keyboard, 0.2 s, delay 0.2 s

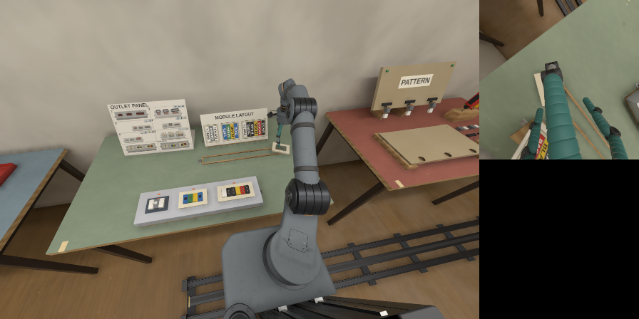R 265 662 676, 14 98 -12, 29 -16 -94, 112. Base. Camera 762, 0 78 63, 100 0 0

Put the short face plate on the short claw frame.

> d3 f9
